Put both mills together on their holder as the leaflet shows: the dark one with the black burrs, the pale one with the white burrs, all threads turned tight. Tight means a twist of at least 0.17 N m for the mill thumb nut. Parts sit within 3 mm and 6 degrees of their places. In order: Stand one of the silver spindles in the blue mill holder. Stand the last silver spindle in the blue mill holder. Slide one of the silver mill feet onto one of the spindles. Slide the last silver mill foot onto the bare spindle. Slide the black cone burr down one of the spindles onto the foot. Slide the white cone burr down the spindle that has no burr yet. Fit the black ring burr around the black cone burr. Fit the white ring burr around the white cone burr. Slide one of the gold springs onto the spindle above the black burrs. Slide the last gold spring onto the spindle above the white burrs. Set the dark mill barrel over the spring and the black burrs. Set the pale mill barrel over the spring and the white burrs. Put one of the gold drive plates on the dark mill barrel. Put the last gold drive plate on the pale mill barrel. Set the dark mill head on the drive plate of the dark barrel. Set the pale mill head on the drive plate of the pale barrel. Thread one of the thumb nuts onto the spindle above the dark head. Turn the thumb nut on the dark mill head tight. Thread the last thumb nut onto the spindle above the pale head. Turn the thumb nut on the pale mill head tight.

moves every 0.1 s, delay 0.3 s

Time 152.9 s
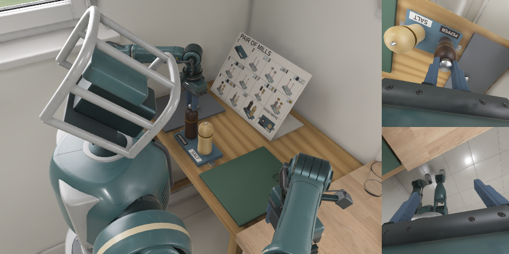C541 R553667349501600500531500405110e518605283 L505705512499600501454499589024e431655517

hold
hold
L500502500500500500510
L500502500500500500508
hold
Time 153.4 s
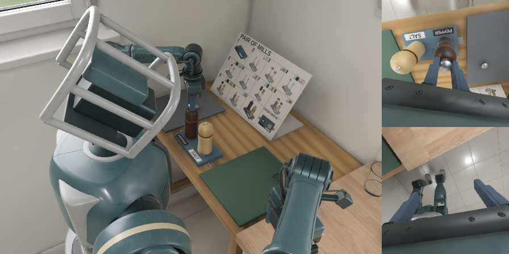C541 R553667349501600500531500405110e518605283 L505705512499600501485499599024e431655517

hold
L500500500500496500500
L500500500500476500500
L500500500500454500500
L500500500500443500500
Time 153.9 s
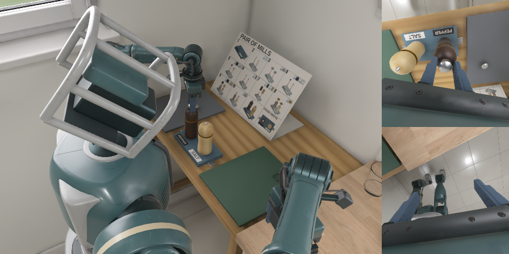C541 R553667349501600500531500405110e518605283 L505706512499600501483499598032e431655517

L500499500500441500500
L500499500500441500500
L500500500500441500500
L501500500500440500500
L501500501500440500500
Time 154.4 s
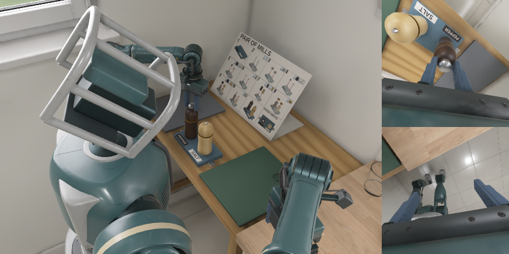C541 R553667349501600500531500405110e518605283 L505705512499600501409499541032e431655517

L500500501500441500500
L500500500500441500500
L500499500500441499500
L500499500500441499500
L500500500500441500500
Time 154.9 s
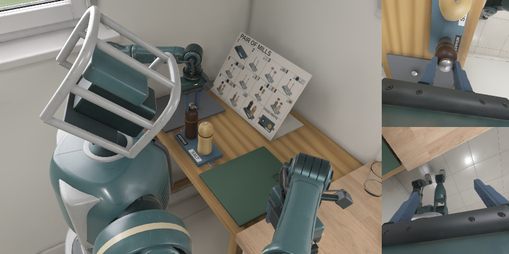C541 R553667349501600500531500405110e518605283 L505705513499600501422499438032e431655517

L500500500500440500500
L500500500500440500500
L500500500500441500500
L500500500500441500500
L500500500500441500500
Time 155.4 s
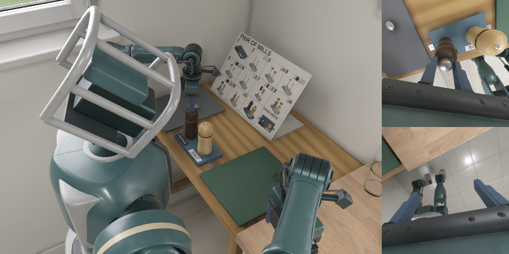C541 R554667349501600500531500405110e518605283 L505705513500600501520501402032e431655517

L500500500500441500500
L500500500500441500500
L500500500500440500500
L500500500500440500500
L500500499500441500500
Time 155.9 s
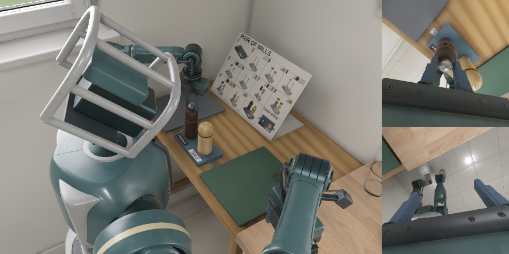C541 R553667349501600500531500405110e518605283 L505705513500600501596501472032e431655517

L500500499500441500500
L500500500500441500500
L500500500499445500500
L500500500499465500500
L500500500500487500500
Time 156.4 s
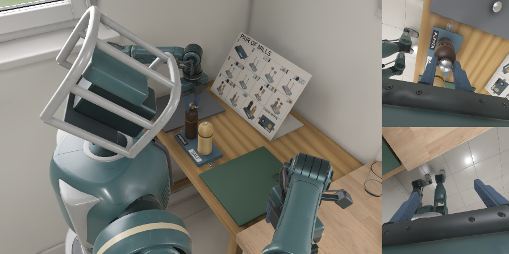C541 R553667349501600500531500405110e518605283 L505705512499600502569499572032e431656517

hold
hold
L500500500500500500489
hold
hold
hold
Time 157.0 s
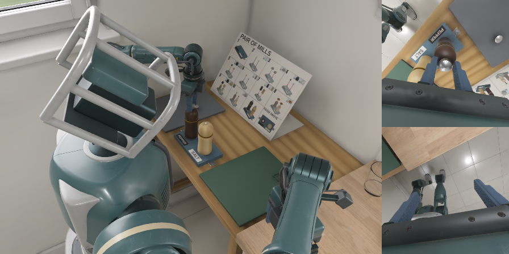C541 R553667349501600500531500405110e518605283 L505705512499600501543499590032e431656517

L500500500500504500500
L500500500500524500500
L500500500500546500500
L500500500500557500500
L500500500500559500500
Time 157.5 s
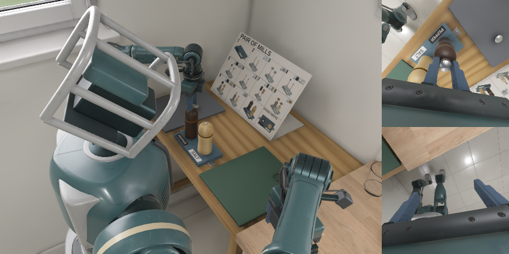C541 R553667349501600500531500405110e518605283 L505705512499600501548499587024e431656517

L500500500500560500500
L500500500500560500500
L500500500500560500500
L500500500500559500500
L500500500500559500500
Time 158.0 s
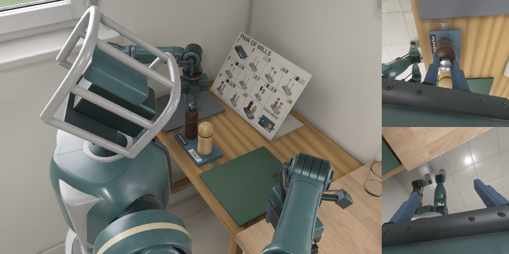C541 R553667349501600500531500405110e518605283 L505705512500600501600500502024e431656517

L500500500500559500500
L500500500500560500500
L500500500500560500500
L500500500500559500500
L500500500500559500500
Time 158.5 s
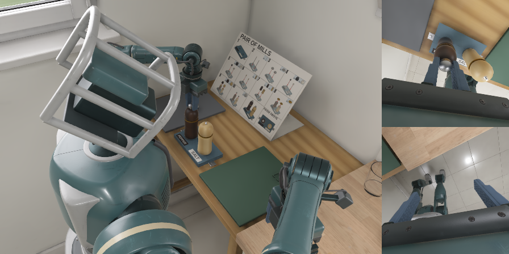C541 R554667349501600500531500405110e518605283 L505705512500600501547501412024e431656517

L500500500500560500500
L500500500500560500500
L500500500500559500500
L500500500500559500500
L500500500500560500500
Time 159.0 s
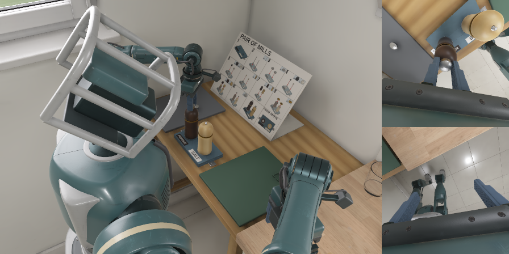C541 R553667349501600500531500405110e518605283 L505705512499600500443500418024e431656517

L500500500500560500500
L500500500500559500500
L500500500500559500500
L500500500500560500500
L500500500500560500500
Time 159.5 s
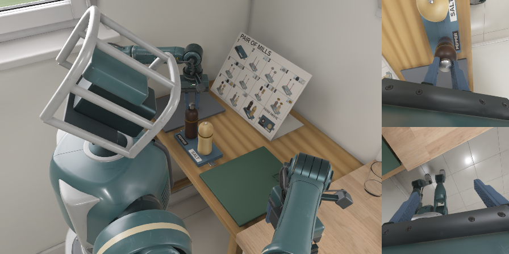C541 R553667349501600500531500405110e518605283 L505705512499600501401499513024e432657517

L500500500500559500500
L500500500500555500500
L500500500500535500500
L500500500500514500500
hold
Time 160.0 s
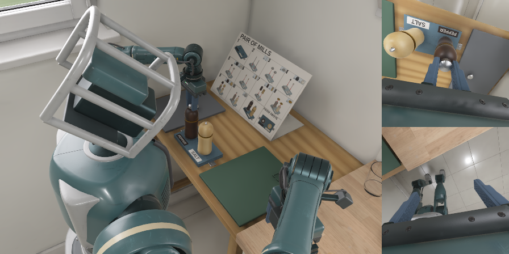C541 R553667349501600500531500405110e518605283 L505705512499600501465498594024e431657517

hold
L500500500500499500510
L500500500500499500508
hold
hold
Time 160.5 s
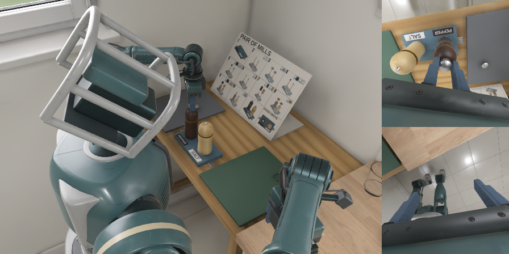C541 R553667349501600500531500405110e518605283 L505705512499600501486498599025e431657517

L500500500500496500500
L500500500500476500500
L500500500500454500500
L500500500500443500500
L500500500500441500500
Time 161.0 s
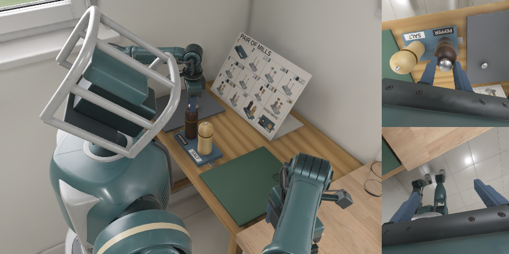C541 R553667349501600500531500405110e518605283 L505705512499600501479498598032e431657517

L500501500500441500500
L500501501500441500500
L500500501500441500500
L500500500500441500500
L500500500500441500500
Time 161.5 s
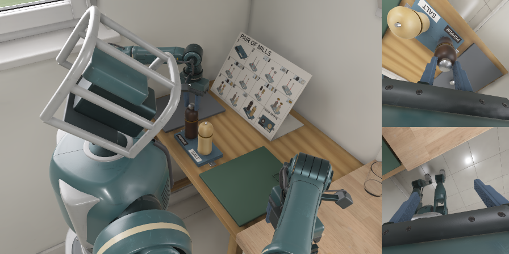C541 R553667349501600500531500405110e518605283 L505706512499600501405498531032e432657517

L500500500501441500500
L500500500501440500500
L500500500500441499500
L500500500500441499500
L500500500500440500500
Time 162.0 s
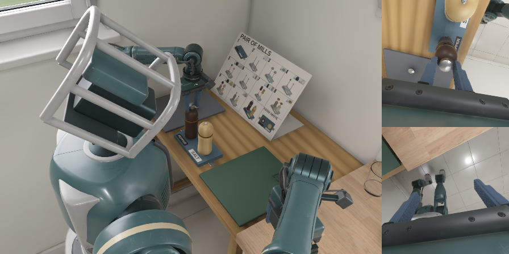C541 R553667349501600500531500405110e518605283 L505706513499600501428500430032e432657517

L501500500500440500500
L500500500500441500500
L500500500500441500500
L500500500500440500500
L500500500500440500500
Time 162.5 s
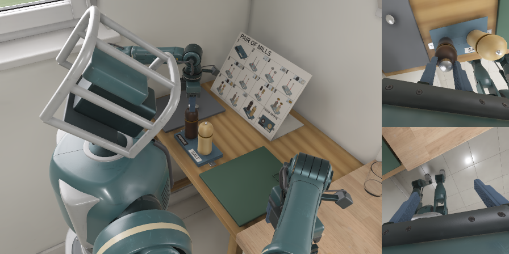C541 R554667349501600500531500405110e518605283 L505706513500600501529501404032e431657517

L500500500500441500500
L500499500500441500500
L500500499500441500500
L500500499500440500500
L500500500500440500500
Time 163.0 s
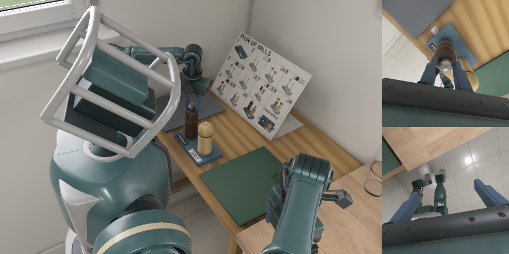C541 R553667349501600500531500405110e518605283 L505705513500600501598501482032e431657517

L500500500500441500500
L500500500500445500500
L500500500500465500500
L500500500500487500500
hold
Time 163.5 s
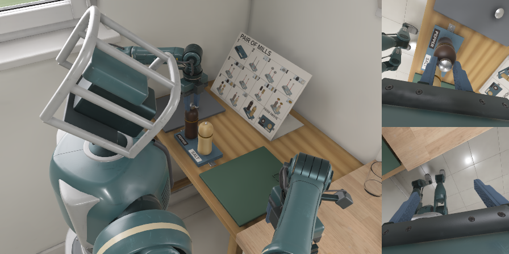C541 R553667349501600500531500405110e518605283 L505705512499600502561499579032e431657517

hold
L500500500500500500488
hold
hold
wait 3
L500500500500504500500
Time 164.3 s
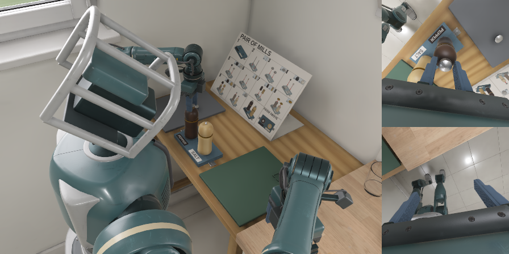C541 R553667349501600500531500405110e518605283 L505705512499600502543499590031e431657517

L500500500500524500500
L500500500500546500500
L500500500500557500500
L500500500500559500500
L500500500500560501500
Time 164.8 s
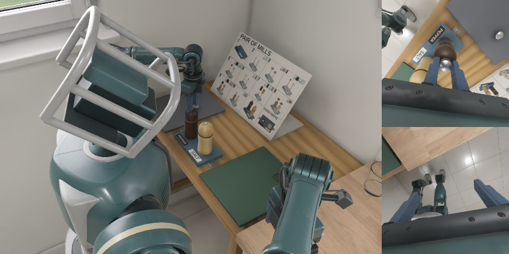C541 R553667349501600500531500405110e518605283 L505705512499600502563499577024e431657517

L500500500500560501500
L500500500500560500500
L499500500500559500500
L500500500500559500500
L500500500500560500500
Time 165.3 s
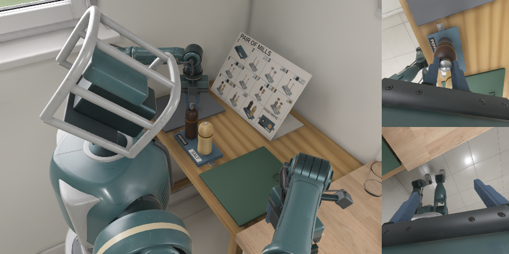C541 R554667349501600500531500405110e518605283 L506705512499600501598501480024e431657517

L500500500500560500500
L500500500500559500500
L500500500500559500500e500498501
L500500500500560500500
L500500500500560500500
